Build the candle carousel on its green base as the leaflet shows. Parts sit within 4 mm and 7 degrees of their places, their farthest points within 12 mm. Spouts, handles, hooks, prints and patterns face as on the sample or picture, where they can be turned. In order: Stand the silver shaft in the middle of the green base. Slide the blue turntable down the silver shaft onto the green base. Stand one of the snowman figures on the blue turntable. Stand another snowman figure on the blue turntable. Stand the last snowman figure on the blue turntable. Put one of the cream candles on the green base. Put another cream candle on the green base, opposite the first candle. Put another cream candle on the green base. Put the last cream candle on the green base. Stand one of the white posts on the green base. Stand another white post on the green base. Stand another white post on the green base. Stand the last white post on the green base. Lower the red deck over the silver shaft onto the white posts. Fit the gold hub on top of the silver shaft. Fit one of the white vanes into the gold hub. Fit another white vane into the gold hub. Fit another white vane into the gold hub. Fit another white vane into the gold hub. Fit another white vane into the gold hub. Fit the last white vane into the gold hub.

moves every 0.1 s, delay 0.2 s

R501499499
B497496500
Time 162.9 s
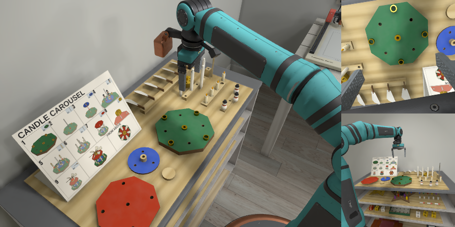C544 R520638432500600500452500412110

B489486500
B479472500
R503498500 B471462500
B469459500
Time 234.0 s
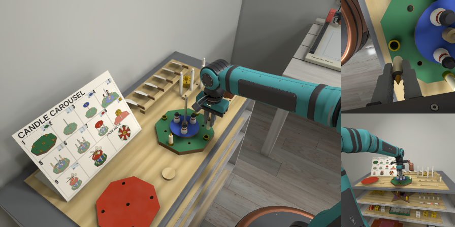C544 R540686423500600501417500556014

hold
hold
hold
hold
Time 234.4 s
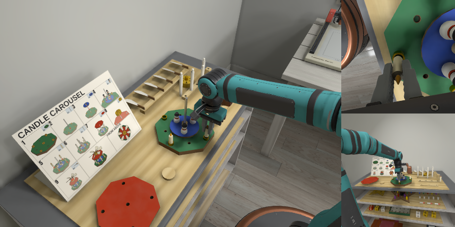C544 R539691420500600500417500556014

R500501500
R500504500
R501506500
R501507500
R501506500
R500506500
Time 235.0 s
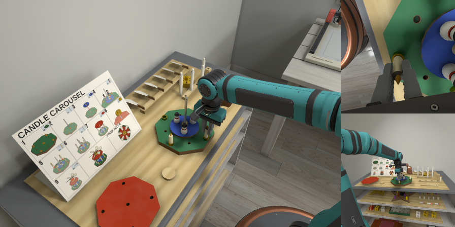C544 R539692420500600500417500556014

R500506499
R501505499
R501503499
hold
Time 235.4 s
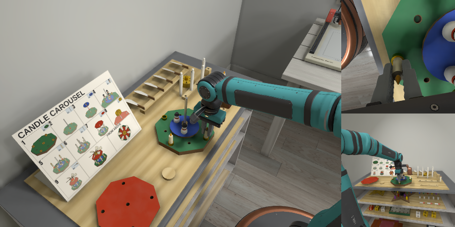C544 R539694421500600500417500556014

hold
R501500499501500500524
hold
hold
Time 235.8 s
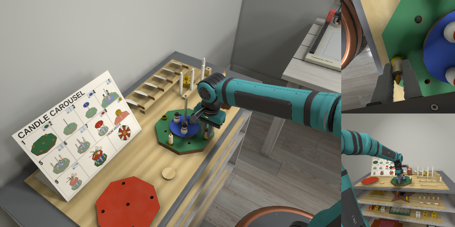C544 R539695421500600500417500556014

hold
R500497500
R500489500
R500479500
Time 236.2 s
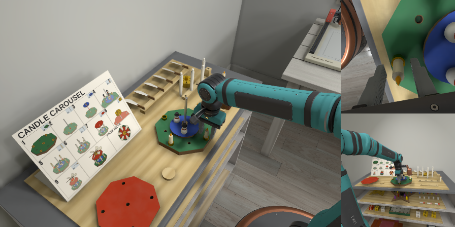C544 R539695420500600501417500556038

R501469500
R503464505
R507469520500498500500
R513477538499497500500
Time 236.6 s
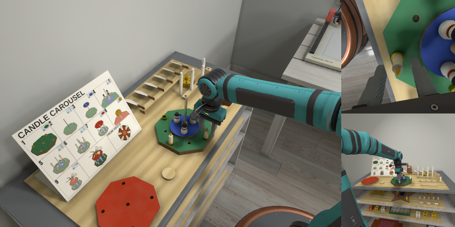C544 R539689421500600501417500556038

R519487558499495500500
R523492572500495500500
R526495580500494500500
R527497584501494500500
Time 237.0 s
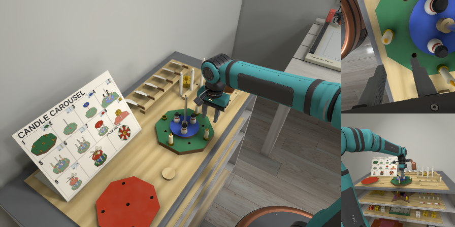C544 R543682433500600500415500553038

R528498585501494500500
R528499585501494500500
R528500584501494500500
R527501584501494500500
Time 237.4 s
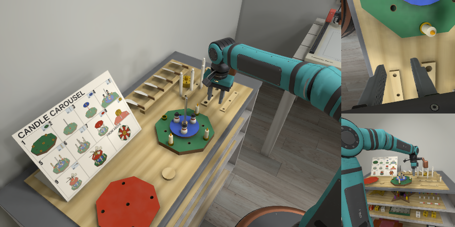C544 R551682459500600500412500547038

R527501584501494500500
R527501585501494500500
R527502585501494500500
R527503583501494499500
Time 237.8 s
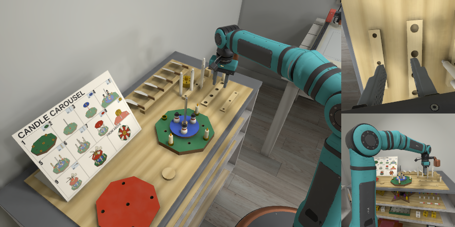C544 R560682486499600500409500541038

R526505579501494499500
R523507570501495499500
R517510551501496500500
R511511532
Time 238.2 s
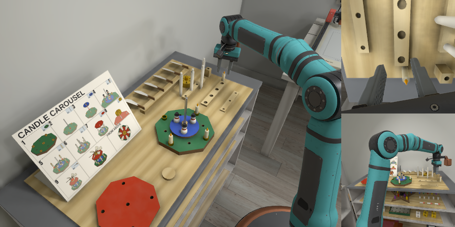C544 R568683512500600500406500535038

R505508514
hold
hold
R500499500500500500500
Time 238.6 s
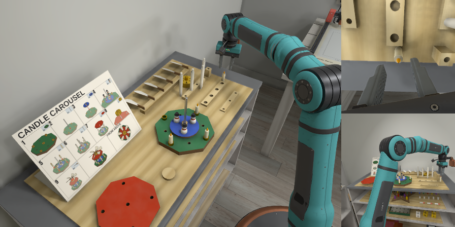C544 R572687523500600500405500532038

hold
hold
R500500499
R500509498
R500521499
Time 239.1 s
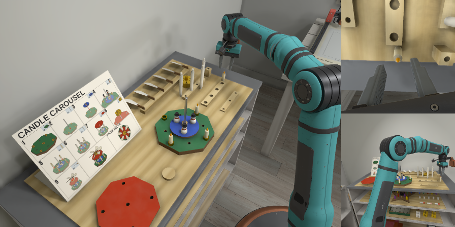C544 R572687523500600500405500532038

R500533499
R500538499
R500530499
R501518498
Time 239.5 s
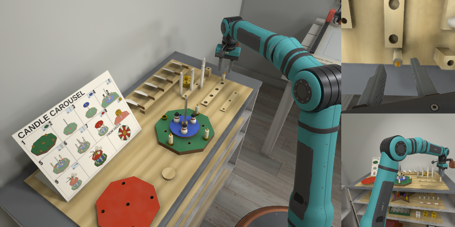C544 R572692523500600500405500532038

R501506499
R501500498500500500462
hold
R500498499
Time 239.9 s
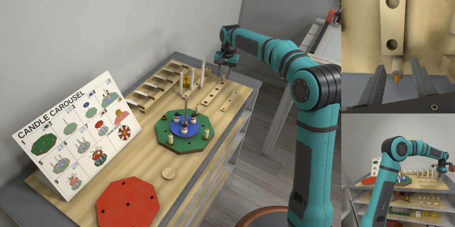C544 R572701523500600500405500532038

hold
R500497499
R500491498
R497483495
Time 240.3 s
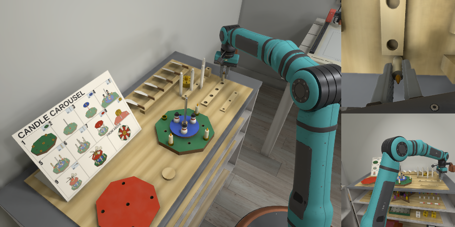C544 R572701523500600500405500532014

R487475483500498500500
R475470468500497500500
R460470452500496500500
R450472441500495500500
